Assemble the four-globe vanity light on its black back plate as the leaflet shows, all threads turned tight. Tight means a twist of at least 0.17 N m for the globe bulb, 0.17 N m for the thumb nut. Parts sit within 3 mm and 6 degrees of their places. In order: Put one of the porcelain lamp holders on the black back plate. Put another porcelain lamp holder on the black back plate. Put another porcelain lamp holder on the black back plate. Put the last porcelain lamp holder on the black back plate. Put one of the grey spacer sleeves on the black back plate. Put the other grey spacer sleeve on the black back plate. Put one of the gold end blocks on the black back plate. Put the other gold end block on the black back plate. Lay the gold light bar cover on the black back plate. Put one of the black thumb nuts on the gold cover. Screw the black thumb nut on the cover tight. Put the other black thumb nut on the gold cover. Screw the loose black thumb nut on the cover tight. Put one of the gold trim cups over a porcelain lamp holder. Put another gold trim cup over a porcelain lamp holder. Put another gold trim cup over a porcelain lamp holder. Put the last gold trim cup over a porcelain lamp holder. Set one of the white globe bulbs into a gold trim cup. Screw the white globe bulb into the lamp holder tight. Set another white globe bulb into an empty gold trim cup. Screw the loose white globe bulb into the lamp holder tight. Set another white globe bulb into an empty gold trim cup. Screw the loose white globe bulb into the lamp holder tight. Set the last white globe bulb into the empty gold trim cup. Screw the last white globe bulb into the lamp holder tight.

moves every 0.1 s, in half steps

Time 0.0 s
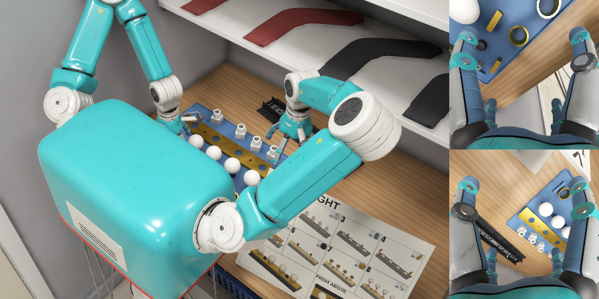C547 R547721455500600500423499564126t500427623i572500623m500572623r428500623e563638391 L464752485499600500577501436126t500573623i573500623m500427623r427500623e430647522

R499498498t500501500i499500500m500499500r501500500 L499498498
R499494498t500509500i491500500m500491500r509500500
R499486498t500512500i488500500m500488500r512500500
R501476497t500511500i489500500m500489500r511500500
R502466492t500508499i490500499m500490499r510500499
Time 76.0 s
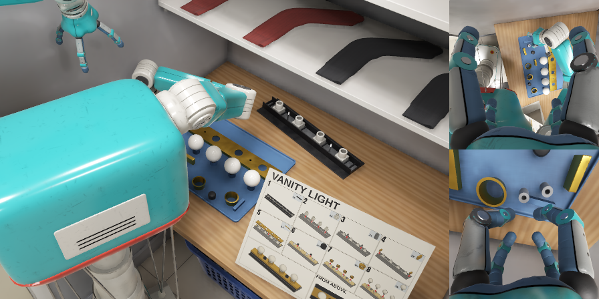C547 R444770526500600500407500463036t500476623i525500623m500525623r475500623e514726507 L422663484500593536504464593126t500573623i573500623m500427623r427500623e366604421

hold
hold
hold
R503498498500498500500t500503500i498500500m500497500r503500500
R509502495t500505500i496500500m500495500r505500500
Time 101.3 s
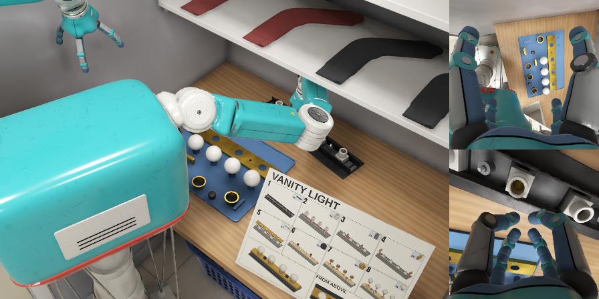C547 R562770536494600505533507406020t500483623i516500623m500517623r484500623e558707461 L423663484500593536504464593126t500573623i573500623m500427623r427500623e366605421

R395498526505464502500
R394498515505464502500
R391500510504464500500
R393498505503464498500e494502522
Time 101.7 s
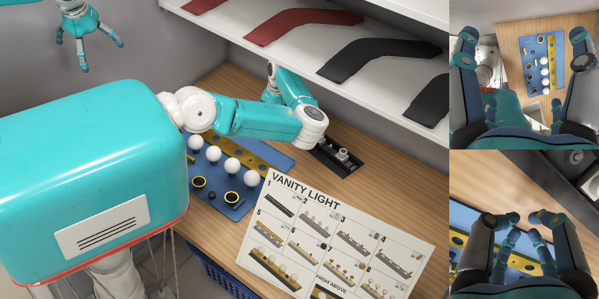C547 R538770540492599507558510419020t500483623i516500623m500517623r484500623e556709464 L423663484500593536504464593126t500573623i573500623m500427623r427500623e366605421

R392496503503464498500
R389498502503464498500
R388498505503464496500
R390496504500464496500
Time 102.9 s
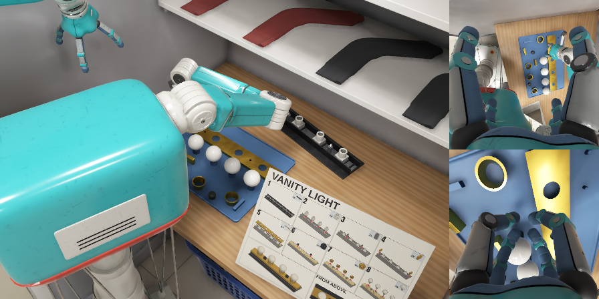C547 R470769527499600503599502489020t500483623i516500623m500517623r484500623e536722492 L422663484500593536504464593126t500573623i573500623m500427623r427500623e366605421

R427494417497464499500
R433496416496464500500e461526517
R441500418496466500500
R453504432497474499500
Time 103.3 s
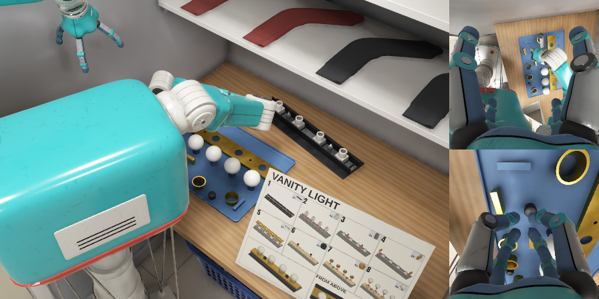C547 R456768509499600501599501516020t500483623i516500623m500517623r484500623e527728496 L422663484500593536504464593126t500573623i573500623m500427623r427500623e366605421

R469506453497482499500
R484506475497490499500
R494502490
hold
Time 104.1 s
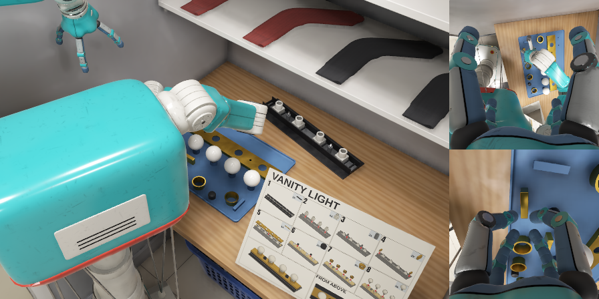C547 R451772502500600500597500524028t500479624i520500623m500520623r480500623e522732495 L423663484500593536504464593126t500573623i573500623m500427623r427500623e366605421

R488540507502498499500
R491536505
R497526502
R500512500
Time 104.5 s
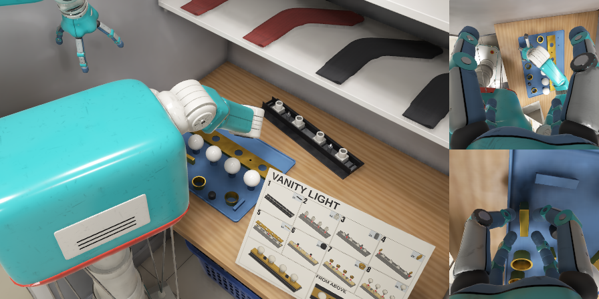C547 R449780504500600500597500525033t500477623i523500623m500523623r476500623e521735494 L422663484500593536504464593126t500573623i573500623m500427623r427500623e366605421

R500502500
hold
R500498500
Rt500505500i496500500m500495500r504500500
Rt500506500m500494500
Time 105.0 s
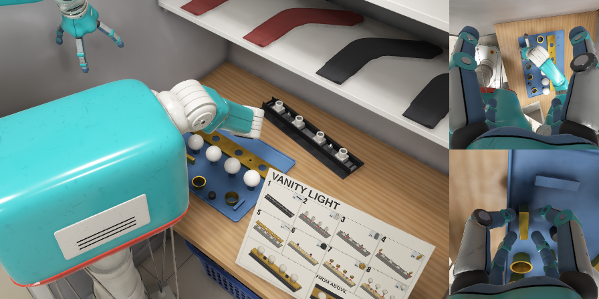C547 R449781504500600500597500525032t500477624i523500623m500523624r477500623e521735494 L422663484500593536504464593126t500573623i573500623m500427623r427500623e366605421

Ri495500500r505500500
Rt500506499i495500500m500494499r505500500
Rt500506499i495500500m500494499r505500500
Rt500505500i495500500m500494500r505500500
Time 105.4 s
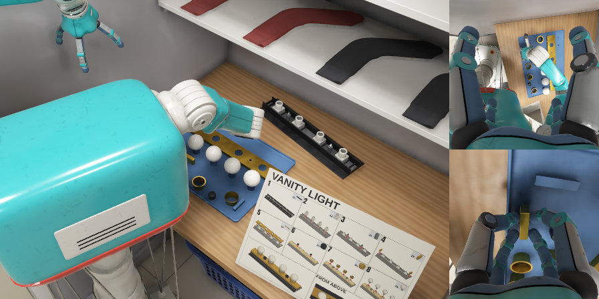C547 R449781504500600500597500525019t500484623i518500623m500516623r482500623e521735494 L422663484500593536504464593126t500573623i573500623m500427623r427500623e366605421

Rt500499500i500500499m500499500r505500500
Rt500504498i494500497m500494497r506500497
Rt500508495i488500494m500488493r511500494
Rt500512493i483500491m500483490r516500490
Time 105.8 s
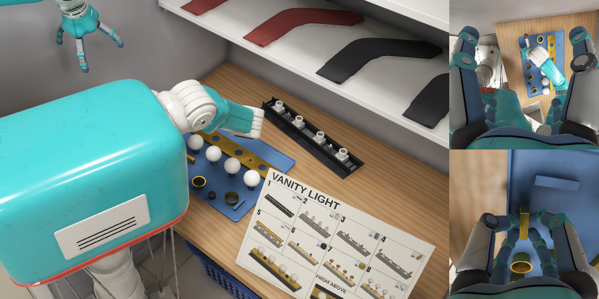C547 R449781504500600500597500525015t500486623i516500622m500514623r485500623e521735494 L422663484500593536504464593126t500573623i573500623m500427623r427500623e366605421

R502496499t500511494i484500492r515500492
R500484500i485500493m500485492
R502470499i486500493
R514452501498506501500
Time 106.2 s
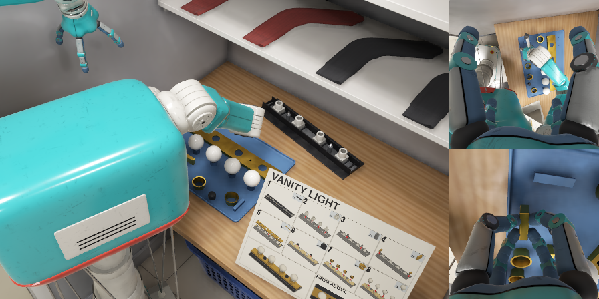C547 R449777504500600500597500525014t500486622i515500622m500514622r485500622e521734494 L422663484500593536504464593126t500573623i573500623m500427623r427500623e366605421

R531436503498512501500e530470509
R556430506497520502500
R580432508497526502500
R594440509497532502500
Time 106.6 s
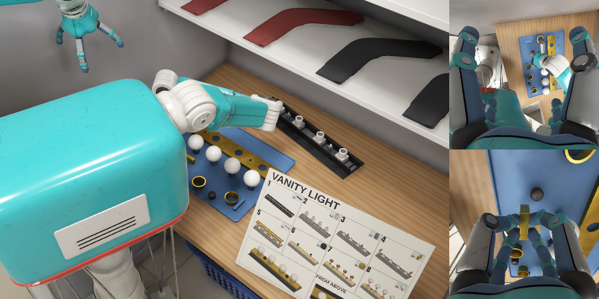C547 R463762505498600498600502509014t500486622i515500622m500514622r485500622e532725493 L422663484500593536504464593126t500573623i573500623m500427623r427500623e366604421

R601452508498534501500
R604474506498534501500
R606492505500534500500
R606500505502536499500
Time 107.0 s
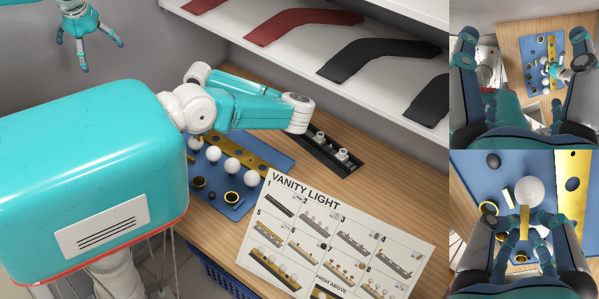C547 R485758507496600497598503482014t500486622i515500622m500514622r485500622e551711478 L423663484500593536504464593126t500573623i573500623m500427623r427500623e366604421

R606502501503536498500
R605502499503534498500
R605504495503534496500
R605504492503536496500
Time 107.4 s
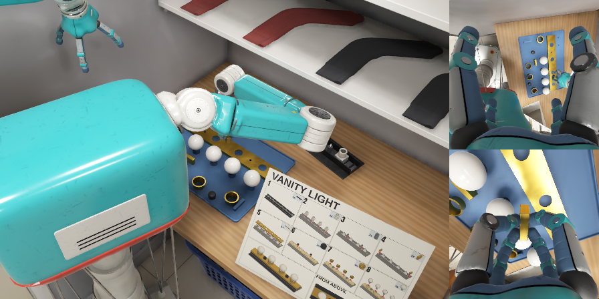C547 R508760507497600500590503457014t500486622i515500622m500514622r485500622e560704457 L423663484500593536504464593126t500573623i573500623m500427623r427500623e366604421

R605504487503536496500e499518400
R603504484501534497500e484542406
R603504480499534498500e479536418
R600504479498534497500e487510439
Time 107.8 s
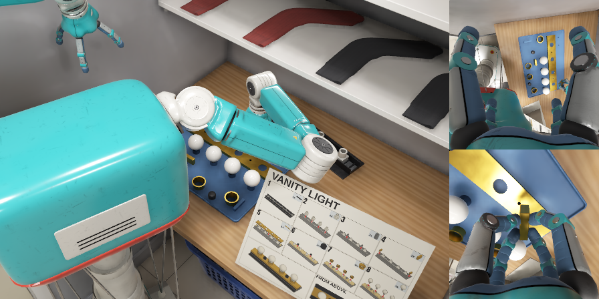C547 R530761504497600501576503435014t500486622i515500622m500514622r485500622e558709436 L423663484500593536504464593126t500573623i573500623m500427623r427500623e366605421

R599504477497534495500e486512450
R599504477495534496500e484520463
R599506477494534497500
R599508477495536496500
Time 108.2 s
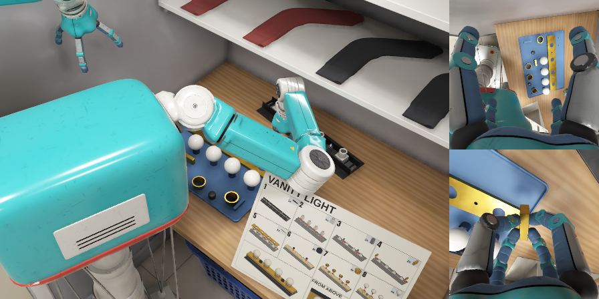C547 R551763500500600497557497418014t500486622i515500622m500514622r485500622e555711428 L422663484500593536503464593126t500573623i573500623m500427623r427500623e366605421

R602506478494536494500
R601504480494534494500
R601504485495534491500
R602504489499534489500
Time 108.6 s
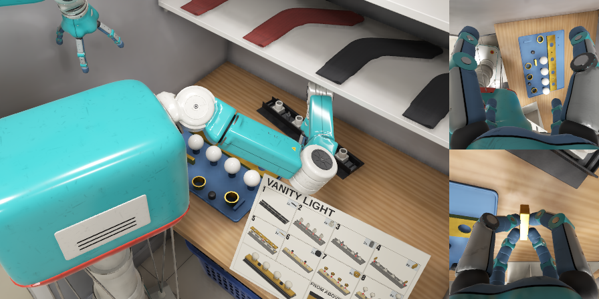C547 R574764496504600493533492406014t500486622i515500622m500514622r485500622e556710428 L423663484500593536504464593126t500573623i573500623m500427623r427500623e366605421

R600506495500534488500
R602508498503534489500
R601510501505534488500e499518535
R591522502505530488500e495524540
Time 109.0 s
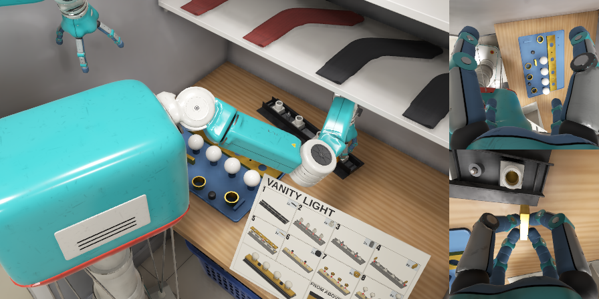C547 R596767497510599494507493400014t500486622i515500622m500514622r485500622e557711434 L423663484500593536504464593126t500573623i573500623m500427623r427500623e366605421

R578534505506526490500
R559532504505520493500
R535526501503512494500
R514512501
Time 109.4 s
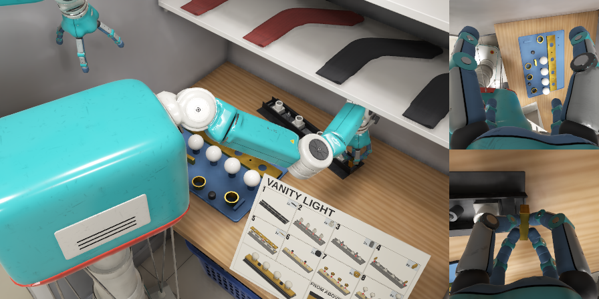C547 R607774498514599495494496400014t500486622i515500622m500514622r485500622e556714442 L423663484500593536504464593126t500573623i573500623m500427623r427500623e366604421

R504502500
hold
hold
hold
R499500503500498500500
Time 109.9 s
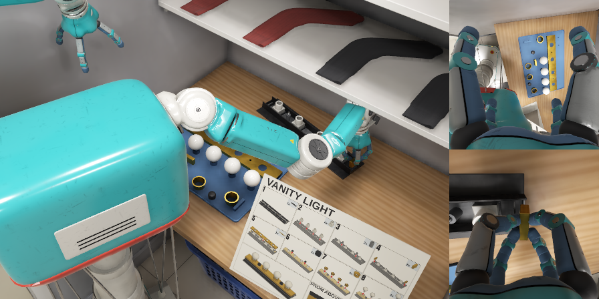C547 R608774498514599496494496400014t500486622i515500622m500514622r485500622e556714442 L423663484500593536504464593126t500573623i573500623m500427623r427500623e366604421

R499502507500494500500i486499493m501485492r513499493
R500504509
R500506504
R499504498
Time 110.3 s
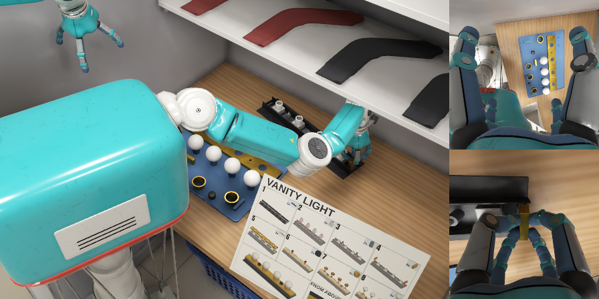C547 R608775499514599496497496400014t500486622i515500622m500514622r485500622e556715443 L423663484500593536504464593126t500573623i573500623m500427623r427500623e366604421

R498502497
R498500497
R499500498497500504500
R500502500495500507500i486499493m501485492r513499493
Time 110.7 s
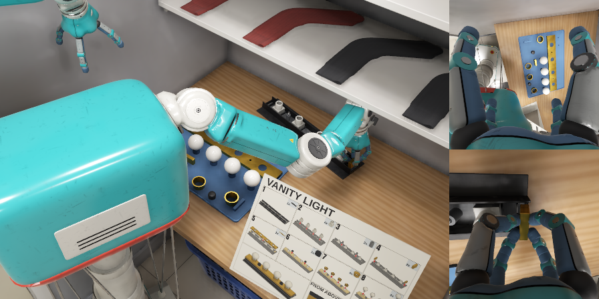C547 R607776499512599495497495400014t500486622i515500622m500514622r485500622e556715443 L423663484500593536504464593126t500573623i573500623m500427623r427500623e366604421

R501504502492500511500i486499493m501485492r513499493
R501506502493502508500i486499493m501485492r513499493
R501506502i486499493m501485492r513499493
R500508500i486499493m501485492r513499493
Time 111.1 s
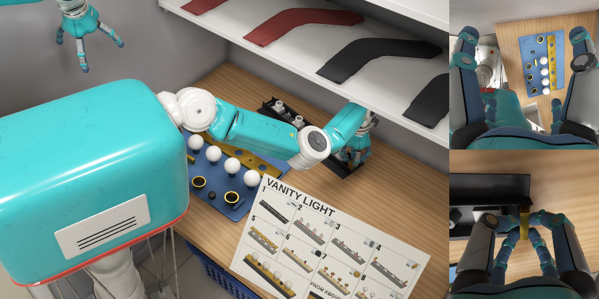C547 R608778499508599491496491400014t500486622i515500622m500514622r485500622e556714449 L423663484500593536504464593126t500573623i573500623m500427623r427500623e366604421

R500508500i486499493m501485492r513499493
R500508500i486499493m501485492r513499493
R500506500i486499493m501485492r513499493
Ri486499493m501485492r513499493
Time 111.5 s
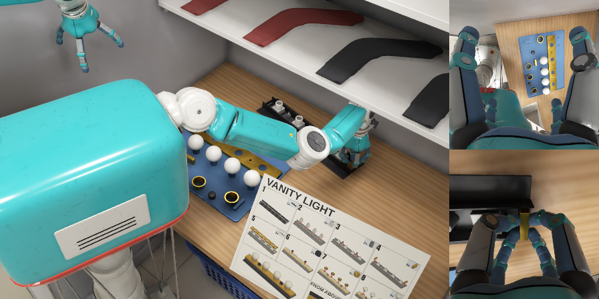C547 R608780499508599491496491400014t500486622i515500622m500514622r485500622e556715450 L423663484500593536504464593126t500573623i573500623m500427623r427500623e366604421

R498500501i486499493m501485492r513499493
R498500501505500504500i486498493m501485492r513498493
R501500497512500509500i486498493m501485492r513498493
R503504496516500512500i486498493m501485492r513498493
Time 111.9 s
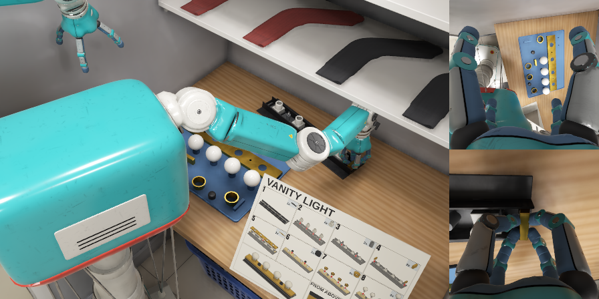C547 R608780499504600496496497400014t500486622i515500622m500514622r485500622e556715449 L423663484500593536504464593126t500573623i573500623m500427623r427500623e366604421

R503508496516500512500i486498493m501485492r513498493
R501508497i486498493m501485492r513498493
R499508498i486498493m501485492r513498493
R497506499501500502500i486498493m501485492r513498493
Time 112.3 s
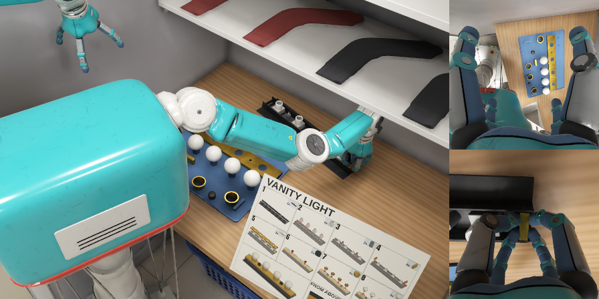C547 R608782499500600502497502400014t500486622i515500622m500514622r486500622e555716449 L423663484500593536504464593126t500573623i573500623m500427623r427500623e366604421

Ri486498493m502485491r513498493
Ri486498493m502485492r513498494
Ri486498493m502485492r513498494
R500498500i486498493m502485492r513498494
Ri486498493m502485491r513498493
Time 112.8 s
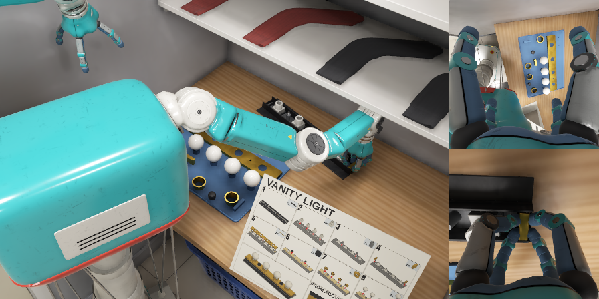C547 R608782499499600502496502400014t500486622i515500622m500514622r485500622e555716450 L423663484500593536504464593126t500573623i573500623m500427623r427500623e366604421

Ri486498493m502485492r513498493
Ri486498493m502485492r513498493
Ri487498493m502486492r512498493
Rt500505498i494499497m501493497r506499497
Rt500499500i500500501m500501500r500500501
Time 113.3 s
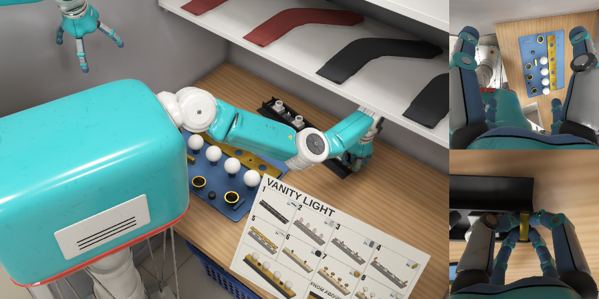C547 R608782499499600502496502400015t500486622i515500622m500514622r485500622e555716450 L423663484500593536504464593126t500573623i573500623m500427623r427500623e366604421

Rt500498500i502500500m500502500r499500500
Rt500497500i503500500m500503500r497500500
Rt500497499i503500499r497500499
Rt500498500m500502500r497500500
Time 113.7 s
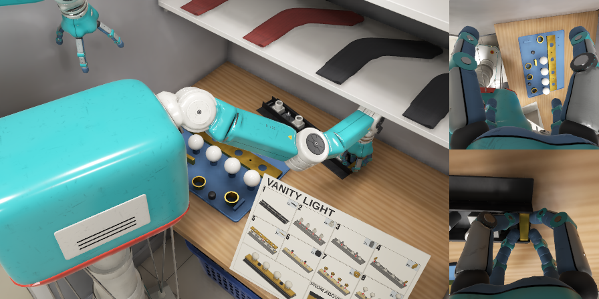C547 R608782499499600502496502400021t500483622i518500623m500517623r483500622e555716449 L423663484500593536504464593126t500573623i573500623m500427623r427500623e366604421

Rt500499500r497500500
hold
R500490500
R498476501r497500501
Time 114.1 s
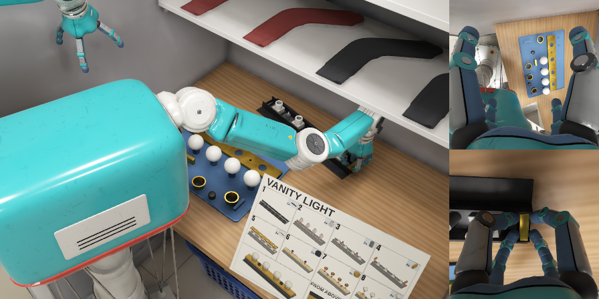C547 R608781499499600502496502400023t500482622i519500622m500518623r481500622e555716449 L423663484500593536504464593126t500573623i573500623m500427623r427500623e366604421

R494458510500496500500t500499500m500501500r499500501
R485446522499490498500t500498500i501500501r499500501
R470448542499484498500t500498501m500502501
R454460562497476499500m500502500
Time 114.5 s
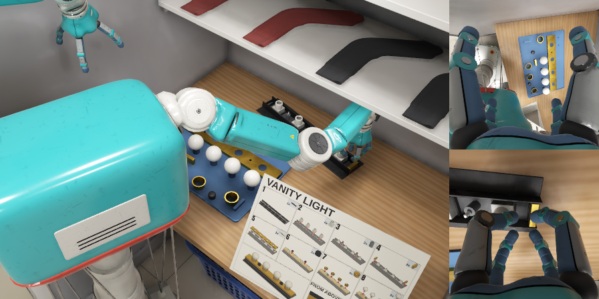C547 R605772504500600502504502400025t500481623i520500623m500519623r480500623e557713448 L423663484500593536504464593126t500573623i573500623m500427623r427500623e366604421

R441474576497468499500
R436486579497466499500t500499500m500501500
R430492575497466499500
R425494571498466501500
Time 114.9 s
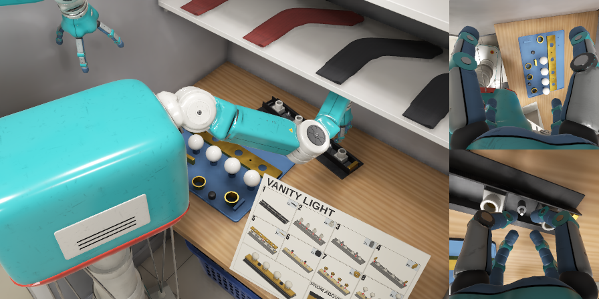C547 R591768520501600500528499404028t500479623i520500623m500521623r480500623e556714455 L423663484500593536504464593126t500573623i573500623m500427623r427500623e366604421

R416494563497466502500e494504531
R409492550497466502500
R404492533497466504500
R400494517497464504500
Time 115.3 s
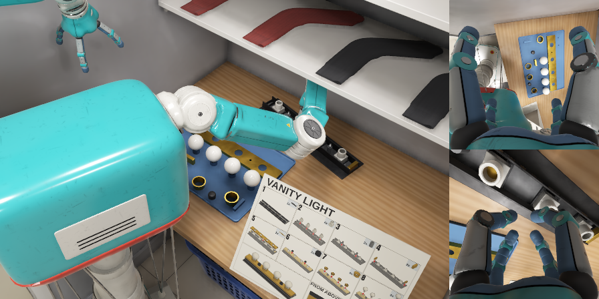C547 R571767530501600497552497415028t500479623i520500623m500521623r480500623e554716460 L423663484500593536504464593126t500573623i573500623m500427623r427500623e366605421

R399494503496466505500
R399492494497466506500
R398492490497466506500
R396494489496466505500e498502501
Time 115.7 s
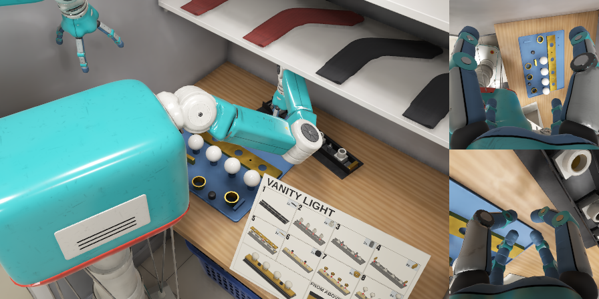C547 R548765529499600495573497432028t500479623i520500623m500521623r480500623e553719459 L423663484500593536504464593126t500573623i573500623m500427623r427500623e366605421

R396492494496466505500e507482512
R397494495496466505500e504486523
R397494495497466504500e496494530
R396494494497466504500e498486538
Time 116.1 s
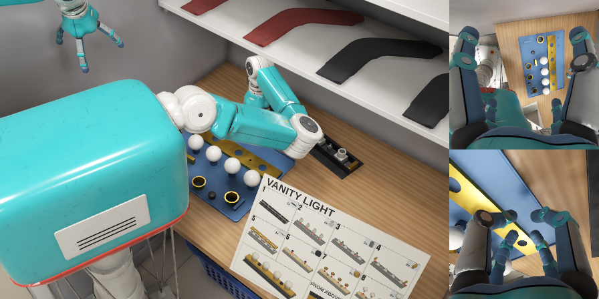C547 R525764527499600491588497453028t500479623i520500623m500521623r480500623e553717463 L423663484499593536504464593126t500573623i573500623m500427623r427500623e366604421

R396492486497466504500e497486540
R400494476497466504500
R405492466497466504500
R409492455497466504500e490496531
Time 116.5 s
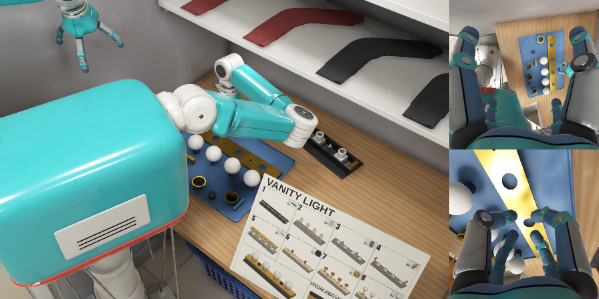C547 R504763522500599489597498478028t500479623i520500623m500521623r480500623e551716472 L423663484500593536504464593126t500573623i573500623m500427623r427500623e366605421

R413494443497466504500e492488532
R418494434495466503500e489500529
R425498434495468503500
R433508437497470504500
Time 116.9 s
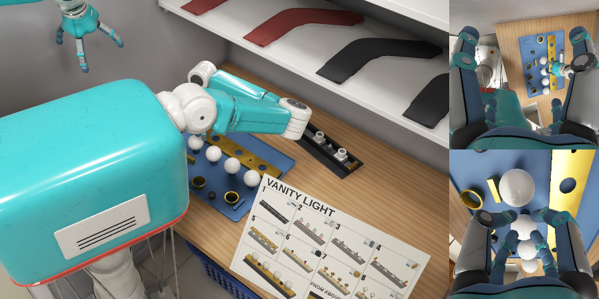C547 R486763508502599487600499503028t500479623i520500623m500521623r480500623e548716478 L423663484500593536504464593126t500573623i573500623m500427623r427500623e366604421

R451514449497478504500
R467516466497486504500
R482510480498492501500
hold
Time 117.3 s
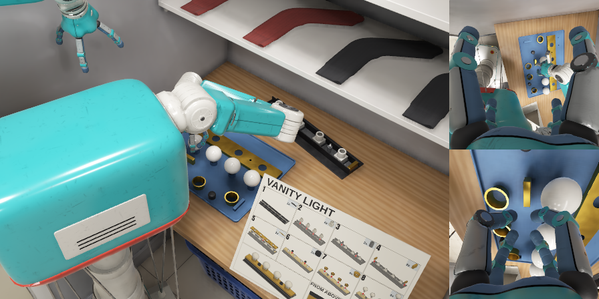C547 R478766499502599486599500516028t500479623i520500623m500521623r480500623e544721480 L423663484500593536504464593126t500573623i573500623m500427623r427500623e366604421

R499500498
hold
Rt500499500i501500500m500501500r499500500
Rt500492500i508500500m500508500r492500500
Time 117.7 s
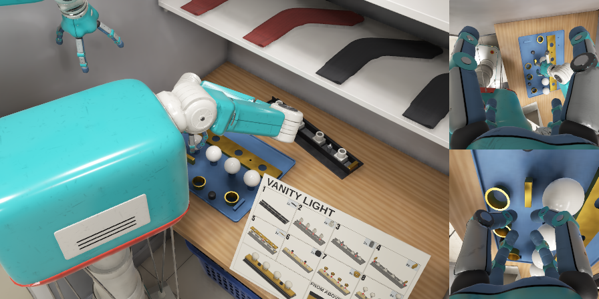C547 R478766499502599486599500516029t500478623i521500623m500521623r479500623e544721480 L423663484500593536504464593126t500573623i573500623m500427623r427500623e366604421

hold
Rt500494500
hold
hold
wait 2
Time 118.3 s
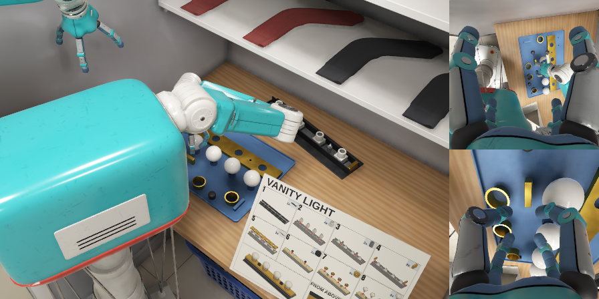C547 R478766499502599486599500516044t500471623i528500623m500529623r472500623e544721480 L423663484500593536504464593126t500573623i573500623m500427623r427500623e366604421

R498498497504496500500
R493504495509492500500
R483520491515488498500
R479536491519484497500
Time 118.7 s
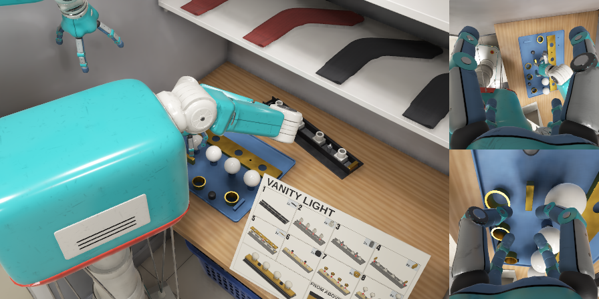C547 R476769498503600492598498521044t500471623i528500623m500529623r472500623e543723479 L423663484500593536504464593126t500573623i573500623m500427623r427500623e366604421

R486546503520482496500
R497550515522482495500
R504544516516488496500
R503530510510494497500
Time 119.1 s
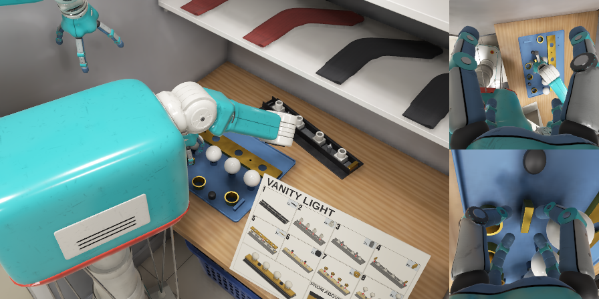C547 R475779501507600507594491532044t500471623i528500623m500529623r472500623e542726478 L423663484500593536504464593126t500573623i573500623m500427623r427500623e366604421

R502514503
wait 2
R500498500
Rt500504500i496500500m500496500r504500500
Rt500505500i495500500m500495500r505500500
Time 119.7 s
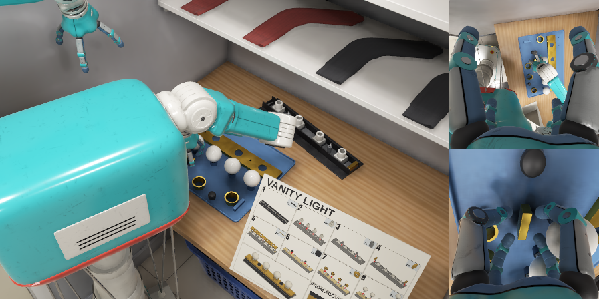C547 R475781502507599509594490532043t500472623i528500623m500528623r472500623e541727478 L423663484500593536504464593126t500573623i573500623m500427623r427500623e366604421

Rt500505500r505500500
Rt500505500i495500500m500495500r505500500
Rt500505500i495500500m500495500r505500500
Rt500505500i495500500m500495500r505500500
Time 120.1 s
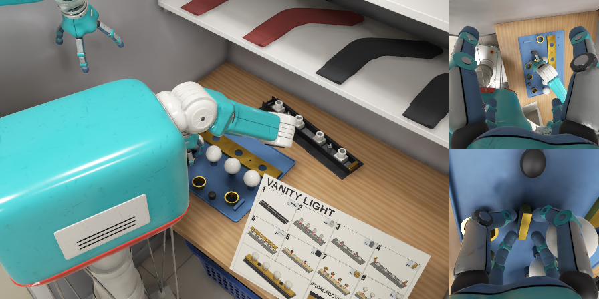C547 R475781502507599509594490532031t500479623i522500623m500523623r478500623e541727478 L423663484500593536504464593126t500573623i573500623m500427623r427500623e366604421

Rt500505500i495500500m500495500r505500500
Rt500505500i495500500m500495500r505500500
Rt500505500i495500500m500495500r505500500
Rt500505500i495500500m500495500r505500500
